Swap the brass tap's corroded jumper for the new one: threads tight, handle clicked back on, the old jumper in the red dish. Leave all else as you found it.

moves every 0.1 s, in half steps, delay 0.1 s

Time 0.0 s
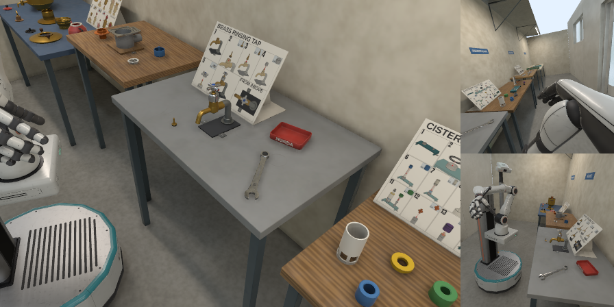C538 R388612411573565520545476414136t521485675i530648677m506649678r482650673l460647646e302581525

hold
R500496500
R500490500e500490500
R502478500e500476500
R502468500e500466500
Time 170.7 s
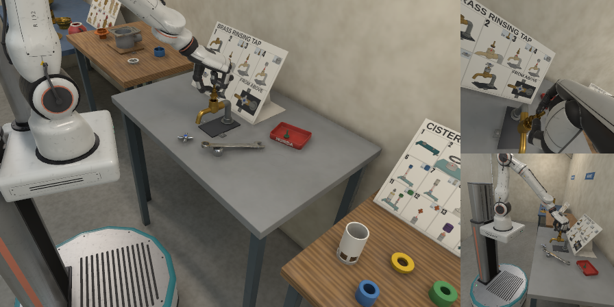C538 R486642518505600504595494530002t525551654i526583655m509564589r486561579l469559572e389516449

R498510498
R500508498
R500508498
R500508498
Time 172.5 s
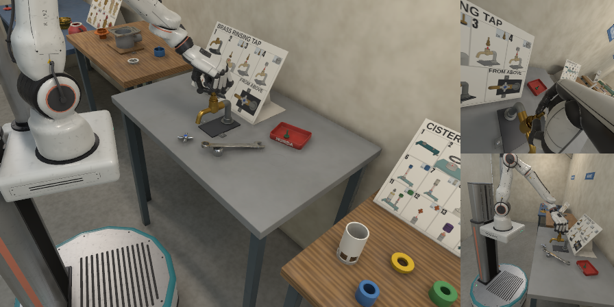C538 R485645517507600502597494477002t524550654i526582655m509564589r486561579l469559572e394518457

R498500498498598500500
R498500498498600502500
R498500498500604502500
R498502498500604502500
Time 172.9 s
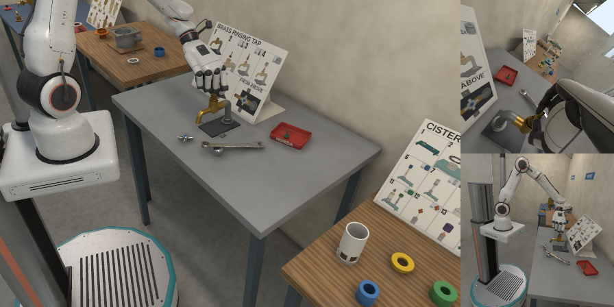C538 R484645518507600497556494418002t524550654i526582656m509564589r486561579l469559572e405524473

R498502498500602504500
R498502500500602504500
R498502500500602502500
R498502500502604502500
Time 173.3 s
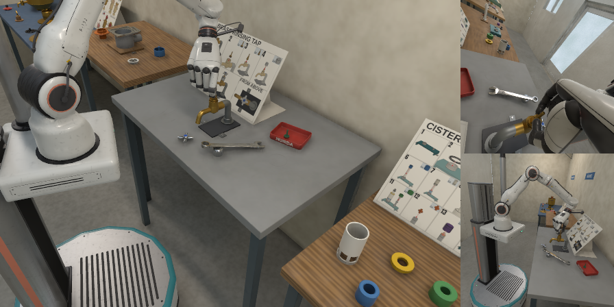C538 R484645518502600493483494402001t523550654i526582656m509564589r486561579l469559572e419535486

R498502500502602502500
R498502500502602502500
R500502500502604502500
R500502500504602502500t503508496
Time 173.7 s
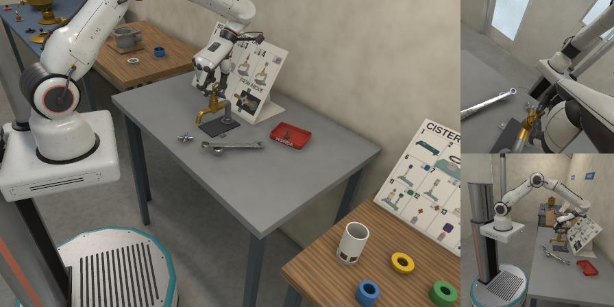C538 R484645519497600494420494441001t524551654i526582655m509564589r486561579l469559572e434545487

R500502500504592500500t501504498i500497499
R498500498504572500500t499500500i500499500
R498500498504546500500t499499500i500501500
R498500500504520500500t500499500i500502500
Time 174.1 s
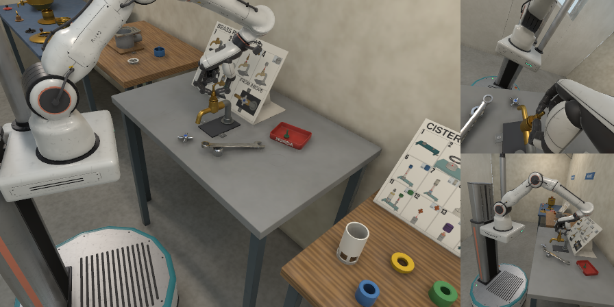C538 R485645519494600496400494497003t523550653i526583655m509564589r486561579l469559572e439545479

Rt501498500i500502500
Rt501497500i500503500
Rt500496500
hold
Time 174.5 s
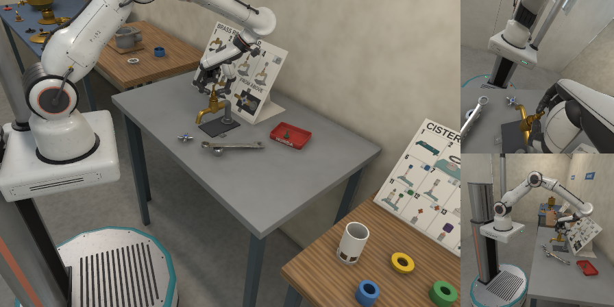C538 R485645519494600498400494502007t524547653i526586655m509564589r486561579l469559572e439544477

R498498496502492500500t500498501i499502501m500498506r500498505l501498504
R498498496502472500500m500497510l500498504
R496498496502448500500m500497511r500496506l501497508
R496498496502422500500i500501500m500500509r500498507l500499505
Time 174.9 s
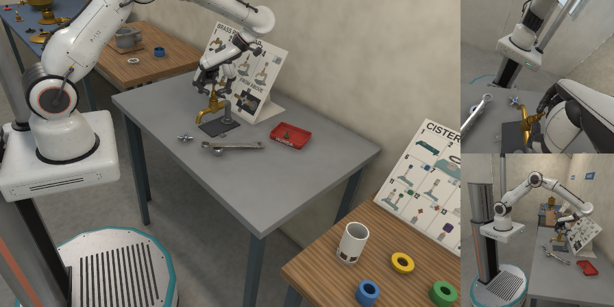C538 R484645519494600499401494487009t524544654i525588656m509561597r486559584l469557576e439545478

R494498494500406500500m500502505r500499506l500500504
R494498494500400500500m500500503r500501505l501500502
R496498494500398498500m500500502r500500503l501500502
R500498494498396498500m500500502r500500503l501500502
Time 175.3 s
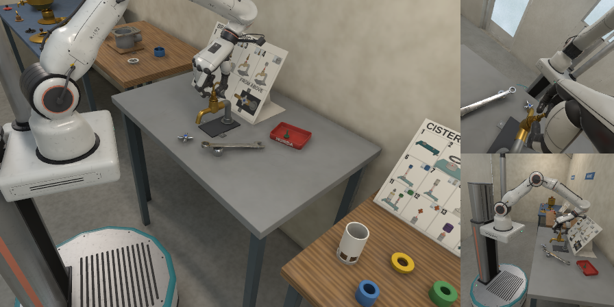C538 R484645518496600498432496427010t524544654i525589656m509561604r486557592l469556582e434544485

R500498494498396498500l500500502
R500496494498396498500l500499502
R500496496498398498500
R500496496498396498500
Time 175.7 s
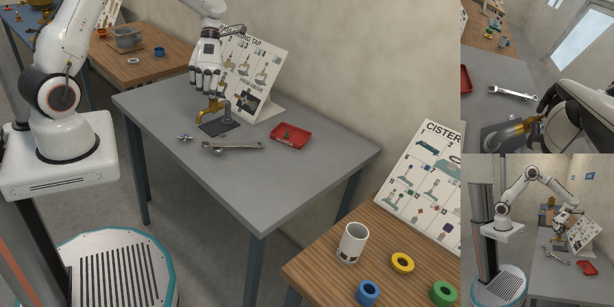C538 R484645517499600497502497400011t524543655i525589656m509562605r486557594l469556584e420535485

R502496498498398498500
R502496498500400498500
R502496498500398498500i500496500
R502496498502398498500
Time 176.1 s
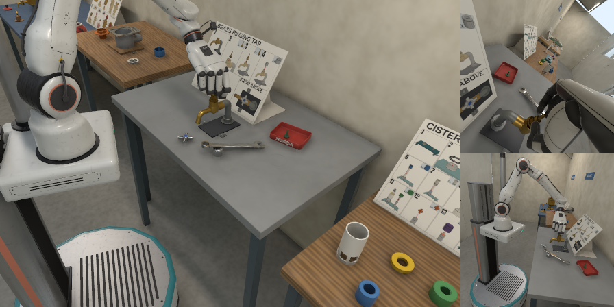C538 R485645517502600497571496429011t524543655i525589656m509562605r486557594l469555585e407525474

R502496498502402498500i500495500
R500498498502406498500i500495500
R500498500502412498500i500495500
R498496500502426500500i500495500
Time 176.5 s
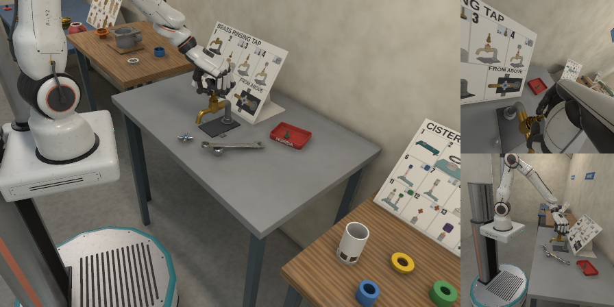C538 R486645517504600499600496494008t524543655i525583657m509562605r486557594l469555585e396518458

R498496500504442500500i500495500
R500496498504468498500i500495500
Rt500502500i500499499
R498498498502518500500t501505499i501497498m500500498r500500498l501500498
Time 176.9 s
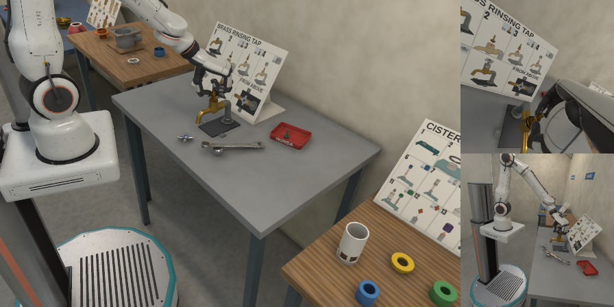C538 R486645518504600501596496529005t524544655i526579658m509562605r486557594l469555585e392517452

R498498496502542500500t501508497i501494496m500499495r500500496l501501496
R498498498500564498500t501509497i501492496r500500496
R498498498500580498500t502510497i502491496m500500495r500500496l501501496
R498498498500590500500t502510496m500500495r500500496l501501497
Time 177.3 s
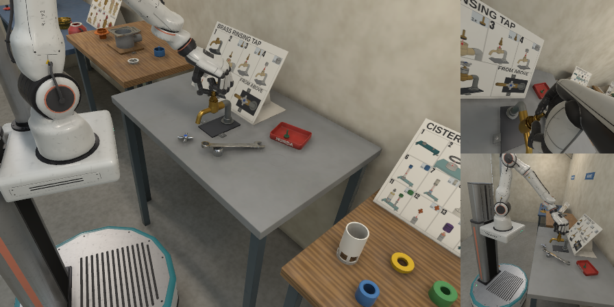C538 R486645517505600500600495494003t523545655i526579657m509561600r486557590l470556581e394517455

R496498498498594500500r500500496l501501497
R496498500498598502500t504510496m500500496r500501496l500501497
R496498500498602502500i500493496m500500496r500501496l500501497
R496500500498602502500
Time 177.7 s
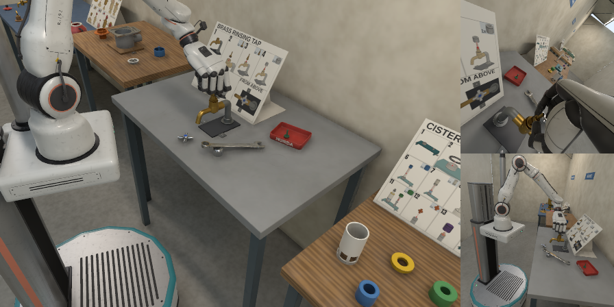C538 R485645516504600498571496430003t522545655i527577657m509561595r486557585l470558576e402522469

R496500502498604502500m500501496r499501496l500501497
R498500502500604502500
R498500502500602502500
R498500502500604502500t504510496m500502499r500502499l500501499
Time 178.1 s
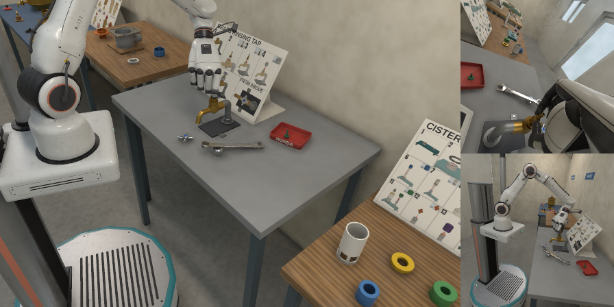C538 R484645517501600496503496400003t522546655i526578657m509562590r486558581l469559573e416532483

R500500502500604502500
R500500502500602502500
R500502502502602502500i501493497r499502499
R500502502502602500500
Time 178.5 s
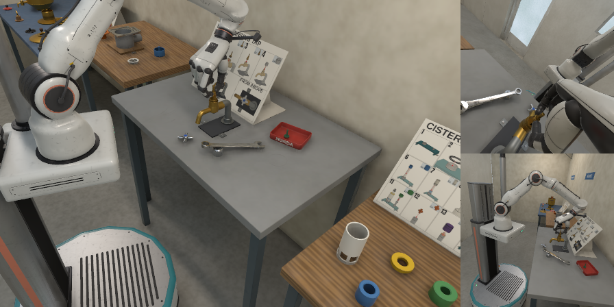C538 R483645518498600496432496427004t522546655i526578657m509564589r486560580l469560572e430542486

R500500500502602500500
R502500500504590502500t502505498i500497498r500500499
R502500498504570502500t500501500i500500501r500499500
R500500498504544500500t500499500i500501500
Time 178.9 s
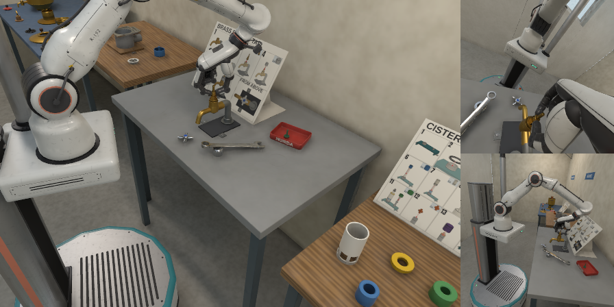C538 R484645519496600498401496488004t522546655i526578657m509564589r485561579l469560572e438544479

R498500498504520500500t500498500i500501500
Rt501497500i500502500
Rt501497500i500503500
Rt501495500i499509500m500498506r500500504l501497503
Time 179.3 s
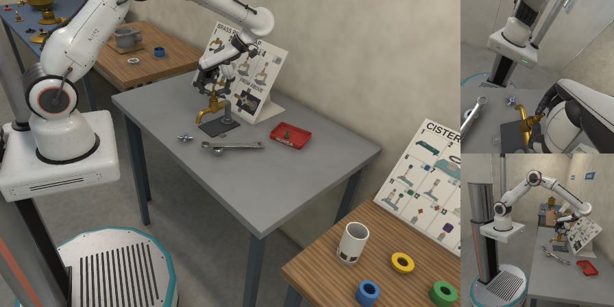C538 R484646519495600500400495502008t522543655i526580657m509564589r486560580l469560572e438543476

Rt502498500m500499508r500498505l500498503
Rt501502500m500500508r501496506l500499506
R500498498500494500500t501504500m499500508r500498508l501499504
R498498496500472500500m499499507l502497505
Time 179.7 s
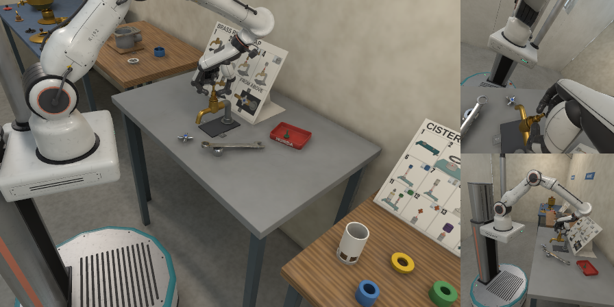C538 R484646519495600500400495501013t524542655i525589657m509563598r486557586l469558577e438543476

R498498496500446500500m500499505r500501505l501498505
R498498496500420500500m500500503r500500503l500499505
R498498494498400500500r500500502l500500503
R498498494498392498500
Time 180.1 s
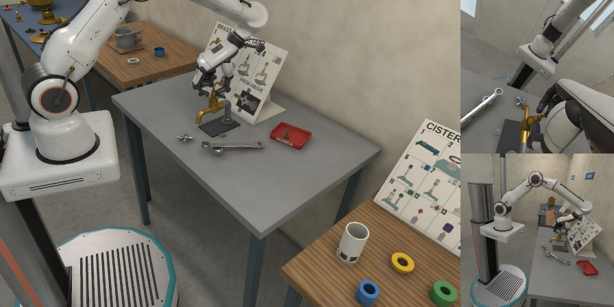C538 R484645518496600500410496457010t524544655i525589657m509562605r486557593l469555584e437544481

R498498494498390498500r500500501
R500498494496388500500
R500498494496390498500
R502496496498392498500
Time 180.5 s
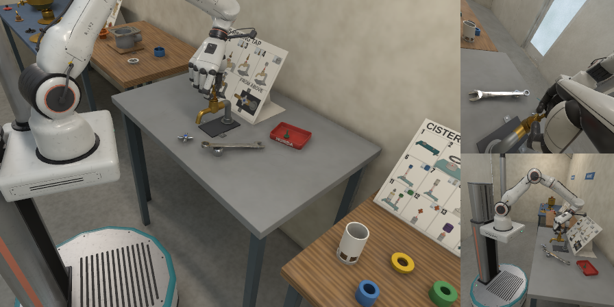C538 R484646517498600497471497404010t524544655i525589657m509562605r486557594l470555584e426539486

R500496496498390498500i500496500
R502496496498392498500i500495500
R502496498498392498500i500494500
R502496498500394498500i501494500
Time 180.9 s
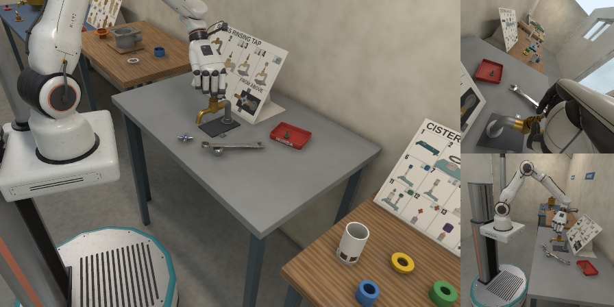C538 R485646517501600497550496413009t524543655i525586657m509562605r486557594l470555584e411528479

R500496498502400498500i501494499
R498496498502418498500i501494499
R498496498502442498500i500495499
R498498500502470498500i500495500
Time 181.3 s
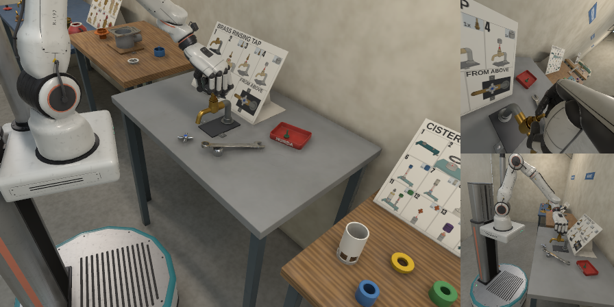C538 R486645517503600498593496463006t524544655i526579657m509562605r486557594l470555584e400520464

R498498498502496498500t500504499i500498499r500500499
R498498498500524498500t501507498i501495497m500500496r500501496l501501497
R498500498500548500500t501510496i502493495r500500496l501501496
R498500498500574500500m500500495r500500496
